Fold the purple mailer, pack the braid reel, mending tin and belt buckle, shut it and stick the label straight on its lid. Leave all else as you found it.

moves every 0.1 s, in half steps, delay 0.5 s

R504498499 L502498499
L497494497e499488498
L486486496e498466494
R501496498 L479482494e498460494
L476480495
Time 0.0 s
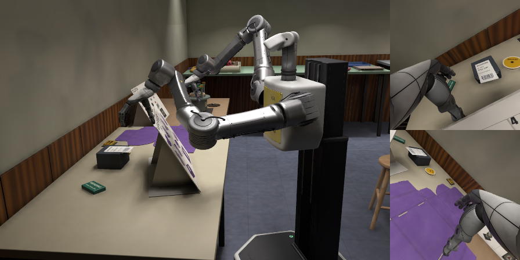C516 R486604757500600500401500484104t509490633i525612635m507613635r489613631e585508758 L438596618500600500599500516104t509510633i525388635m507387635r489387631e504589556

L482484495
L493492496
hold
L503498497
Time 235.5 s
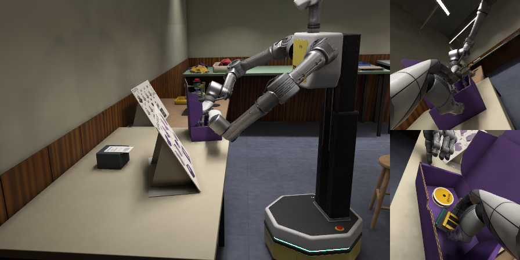C516 R510643762498600498436498423039t514521634i525576635m507576635r490576631e566574859 L522628716494570572506572431052t513484634i525417635m507416636r489415631e590568631

Rt500499500i500501500m500501500r501500500 Lt500499500
Rr501501500 Lm500499500
Ri500501500m500501500r500501500
Rt500499500i500501500m500502500r500502500
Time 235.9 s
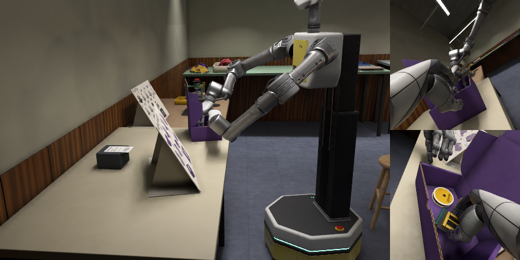C516 R510643762498600498436497423039t514520634i524576635m507576635r489576631e566574859 L522628716494569572506572431039t514477634i525421635m507422636r489421631e590568631

Rt500498500i500502500m500503501r500503500
Rt499495500i500507500m500509501r500507500
Rt499494500i500509500m500512501r499509500
Rt499496500i500507500m500513500
Rt500499500m500503500
Rt500502500
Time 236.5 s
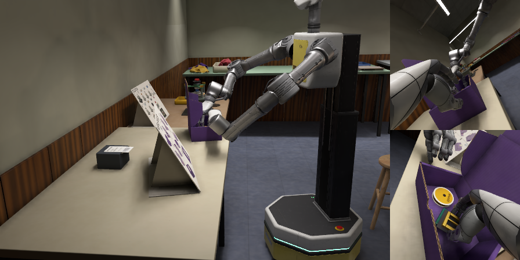C516 R510643762498600498436498424044t513518634i525578635m507578635r490579631e566574859 L522628716494569572506572431040t514477634i525421635m507421636r489421631e590568631

Rm500497500
hold
hold
R502484501
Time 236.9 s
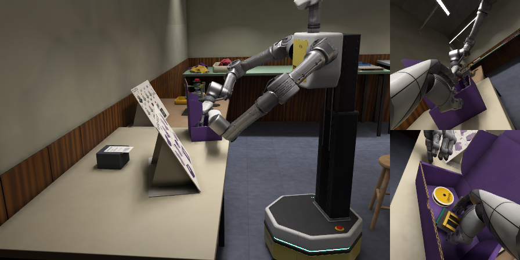C516 R510644762499600498436498424056t513514634i525586635m507588636r489587631e566574859 L522628716494569572506572431040t514477634i525421635m507421636r489421631e590568631

R502466499
R502440499
R503418497
R505404482501506498500e473440493
R511400459505512494500
R514402440508518491500
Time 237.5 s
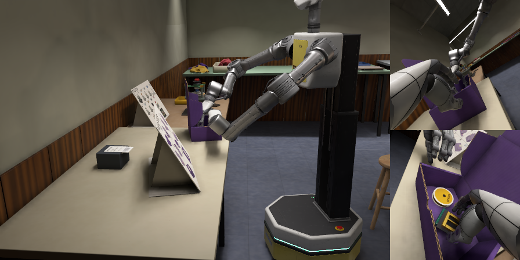C516 R510641762498600498436498424056t513515634i525586635m507587635r489587631e566572860 L522628716494569572506572431040t514477634i525421635m507421636r489421631e590568631

R515404431510520491500
R512400434508522493500
R506394444507522494500
R498388457503526497500e468432441
